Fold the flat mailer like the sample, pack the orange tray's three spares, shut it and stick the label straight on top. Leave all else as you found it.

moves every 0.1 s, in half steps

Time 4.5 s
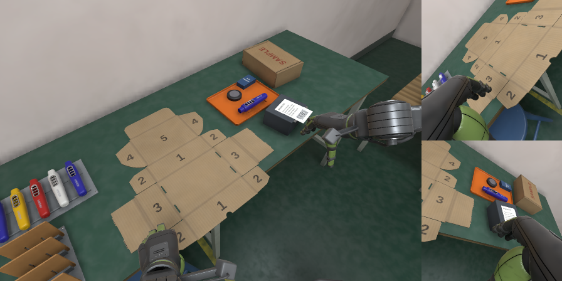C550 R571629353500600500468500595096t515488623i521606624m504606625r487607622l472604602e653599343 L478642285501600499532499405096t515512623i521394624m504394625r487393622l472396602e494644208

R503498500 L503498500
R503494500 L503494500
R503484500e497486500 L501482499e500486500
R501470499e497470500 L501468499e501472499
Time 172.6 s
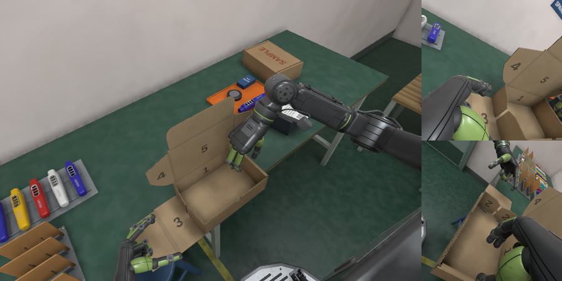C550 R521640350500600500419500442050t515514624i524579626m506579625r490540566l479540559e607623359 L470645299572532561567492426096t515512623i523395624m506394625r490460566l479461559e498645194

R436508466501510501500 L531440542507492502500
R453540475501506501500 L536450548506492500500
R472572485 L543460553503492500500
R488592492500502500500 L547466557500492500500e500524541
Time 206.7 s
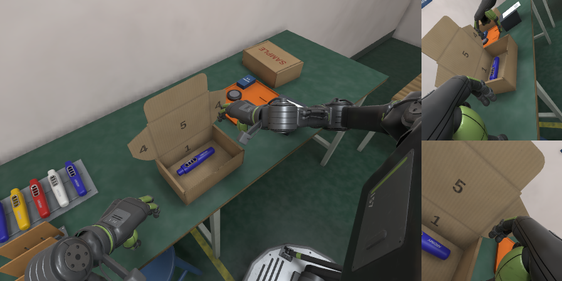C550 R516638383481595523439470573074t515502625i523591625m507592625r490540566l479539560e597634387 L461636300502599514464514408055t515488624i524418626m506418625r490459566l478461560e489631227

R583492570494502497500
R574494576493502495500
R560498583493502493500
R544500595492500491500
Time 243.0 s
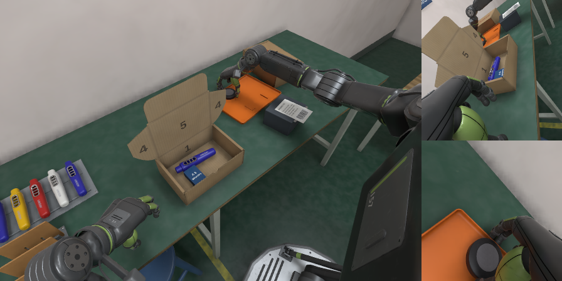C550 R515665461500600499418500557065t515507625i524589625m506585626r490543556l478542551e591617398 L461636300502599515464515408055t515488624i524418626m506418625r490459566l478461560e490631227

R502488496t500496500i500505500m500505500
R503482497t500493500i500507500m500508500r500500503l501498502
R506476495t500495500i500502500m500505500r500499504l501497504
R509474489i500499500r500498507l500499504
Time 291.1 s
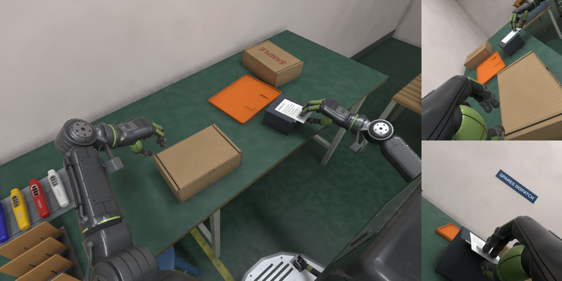C550 R582650407440564549450423540009t515535624i524559625m506559626r490540566l479539560e655650308 L458634357518596520431527432027t515475624i524432626m506432626r490460566l478461560e463613271

Rt500504500i500495500m500499500
Rt500504500i500495500
Rt500505500i500499500
Rt500502499i499498499m500498499
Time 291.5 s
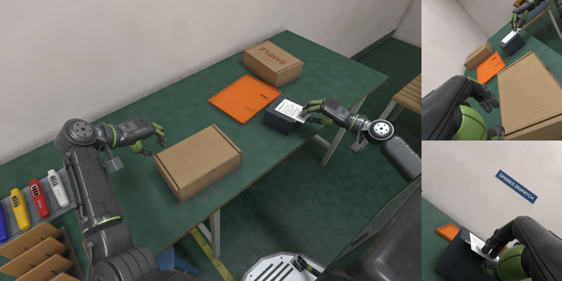C550 R582650407440564549450423540007t515535625i524557626m506558626r490540566l479539560e655649308 L458634357518596520431527432027t515475624i524432626m506432626r490460566l478461560e463613271

Rt500507497i499495498m500496498r500500498l500500499
Rt501507497i499494498m500495498r500500497l500500497
hold
Rr500500497l501500497
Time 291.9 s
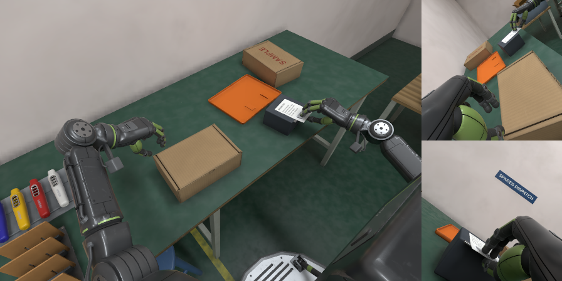C550 R582650407440563549451423540004t515538623i524556626m506558625r490540563l479539557e655650308 L458634357518596520431527432027t515475624i524432626m506432626r490460566l478461560e463613271

Rt500504499r500500497
Rl500500498
Rr500500497l500500498
R501494499l500500498
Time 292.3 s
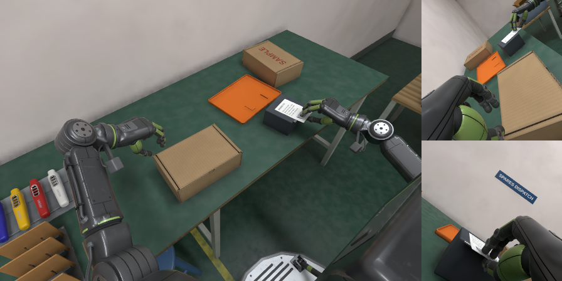C550 R582650407440563549451423540004t515538624i524556626m506557625r490540560l479540554e655650308 L458634357518596520431527432027t515475624i524432626m506432626r490460566l478461560e463613271

R503482497r500501498l500501498
R506466495r500501498
R509454492i499496499l500501499
R516442488r500501499l500501499
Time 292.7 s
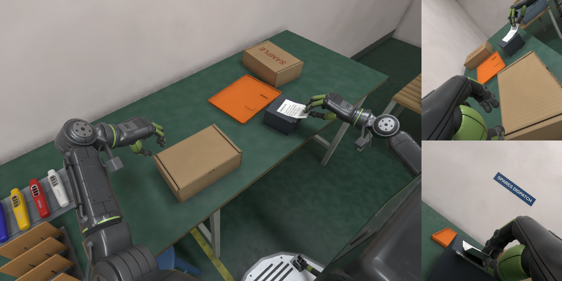C550 R583642406440564549450423540000t515540623i523552625m506554624r490541558l478541553e658648309 L458634357518596520431527432027t515475624i524432626m506432626r490460566l478461560e463613271

R519430485
R521420484t501503499m500498499r500502499
R521408484e521486514
R518422487500502500500
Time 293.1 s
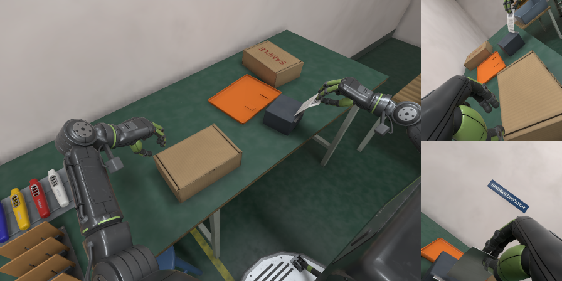C550 R587627403440564549450423540000t515540623i523552625m506554624r490543557l478541552e664644311 L458634357518596520431527432027t515475624i524432626m506432626r490460566l478461560e463613271

R509462492
hold
Rt500502500
Ri500499499
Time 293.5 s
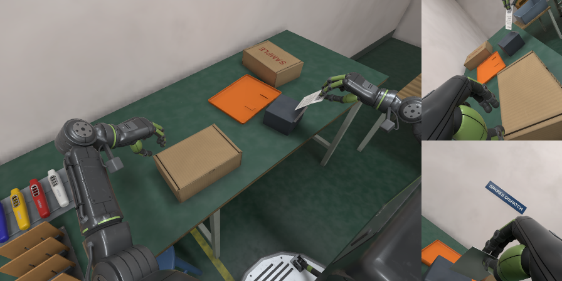C550 R588622402441564549450423540000t515540623i523552625m506554624r490543557l478541552e665643312 L458634357518596520431527432027t515475624i524432626m506432626r490460566l478461560e463613271

R473498503
R423498511499504501500t500503499m500498499
R387496516499506501500e393558555
R378496514499506501500e366560546
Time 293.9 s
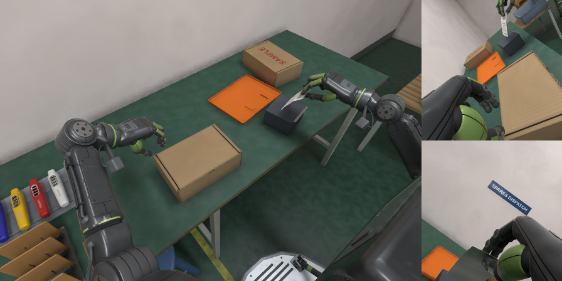C550 R571622405441564550452423542000t515540623i524553624m506554624r490543557l478541552e653650320 L458634357518596520431527432027t515475624i524432626m506432626r490460566l478461560e463613271

R378496503499508501500e356550526
R383496485499508501500e370536505
R384494465499508501500e397520497
R390496451499510501500e422510492
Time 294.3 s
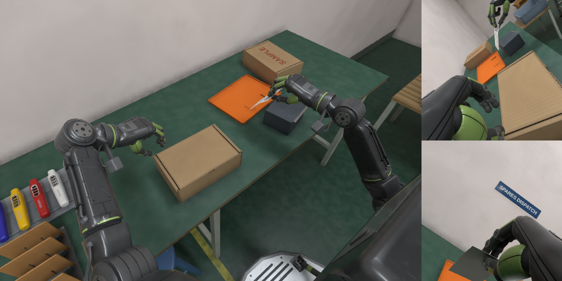C550 R545622401444564552456423547000t515540623i524553624m506554624r490543557l478541552e625658323 L458634357518596520431527432027t515475624i524432626m506432626r490460566l478461560e463613271

R398496439500510503500e437506484
R408496427500510503500m499497499e443506476
R419496417501510501500e450504469
R423496407500508503500e456500470
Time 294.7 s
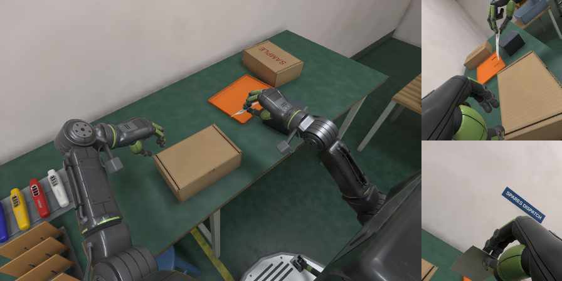C550 R527622387447564556460423550000t515540623i524553624m506553624r490543557l478541552e612659318 L458634357518596520431527432027t515475624i524432626m506432626r490460566l478461560e463613271

R421496410499508501500m500498499e454496482
R414496421499510501500e445492505
R405500435500510503500i500499500e435488527
R400502447500508503500e427480545
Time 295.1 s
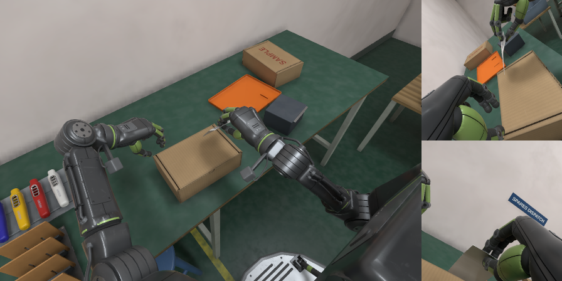C550 R505622369450564559466423554000t515540623i524553625m506553624r490543557l478541552e600658318 L457634356518596520431527432027t515475624i524432626m506432626r490460566l478461560e463613271

R406508456500508503500e430474553
R418520464500506503500i499498500e442470553
R443536468499504501500e464476547
R472546472499502501500e488484541
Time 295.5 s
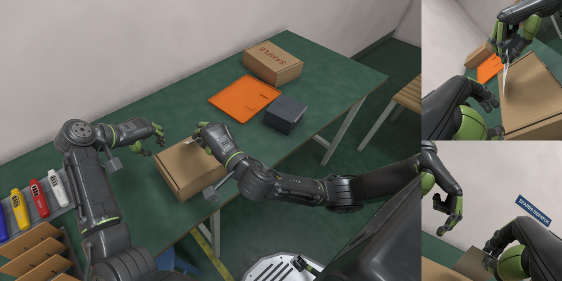C550 R489627362452563561469423556000t515540623i523553625m506553624r490543557l478541552e588652328 L457634357518596520431527433027t515475624i524432626m506432626r490460566l478461560e463613271

R495552477499502501500e507492537
R511552479e516496532
R516550480e523504514
R516546482
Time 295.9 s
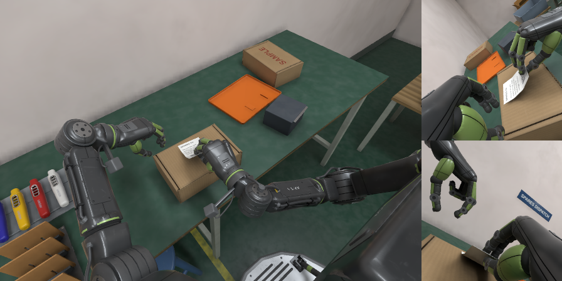C550 R490640357452563561470423557000t515540623i523553625m506553624r490543557l478541552e591652334 L458634357518596520431527433027t515475624i524432626m506432626r490460566l478461560e463613271

R513536485
hold
hold
hold
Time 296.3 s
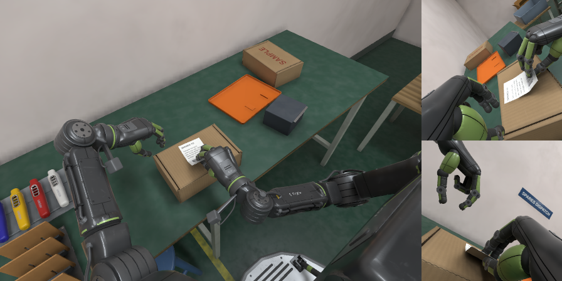C550 R491644356452564561470423557000t515540624i523553625m506553624r490543557l478541552e594653333 L457634357518596520431527432027t515475624i524432626m506432626r490460566l478461560e463613271

hold
hold
hold
hold
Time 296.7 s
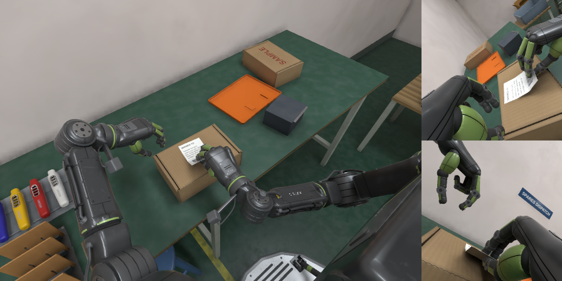C550 R491644356452564561470423557000t515540624i523553625m506553624r490543557l478541552e594653333 L458634357518596520431527432027t515475624i524432626m506432626r490460566l478461560e463613271

R497472511
R491448519
R488438522
R488442519500498500500e474484521
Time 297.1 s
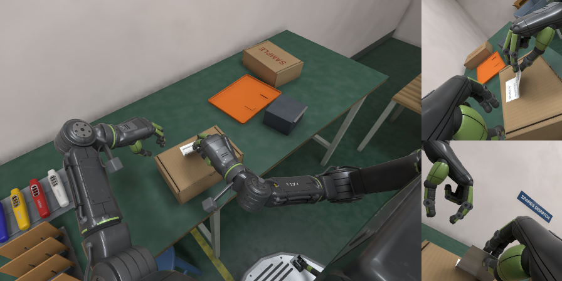C550 R488634360452564560470423557000t515540624i523553625m506553624r490543557l478541552e590651335 L458634357518596520431527432027t515475624i524432626m506432626r490460566l478461560e463613271

R495456515500490500500
R502472514501484501500t500504499
R511500506501486501500
R516524494500492500500
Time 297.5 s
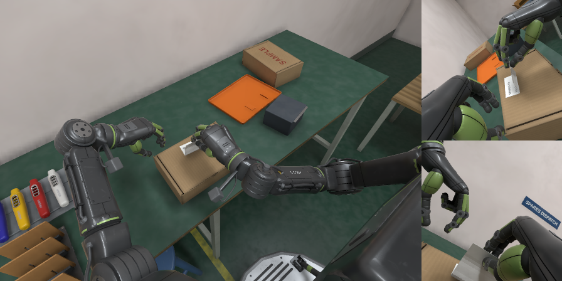C550 R488630362447563557465423553000t515539624i523553625m506552623r490543557l478541552e591649340 L458634357518596520431527433027t515475624i524432626m506432626r490460566l478461560e463613271

R516540482
R516546480
R518548481i500497499
R515546484t501505498m500499500 L503498500
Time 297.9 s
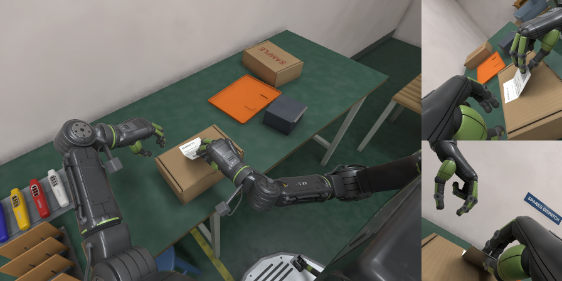C550 R491640358447564556464423553000t515540624i523553625m506553623r490543557l478541552e597653337 L457634356518596520431527433027t515475624i524432626m506432626r490460566l478461560e463613271

R510528491
Ri499498499e504498504
hold
Rm500498499
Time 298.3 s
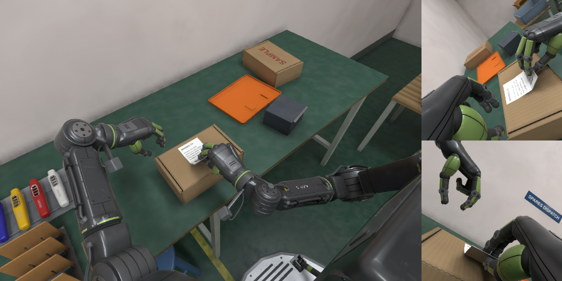C550 R492644357447564556464423553000t515540623i523552625m506553624r490543557l478541552e599653337 L457634357518596520431527432027t515475624i524432626m506432626r490460566l478461560e463613271

hold
hold
L543510526492506510500
L582526555482512519500
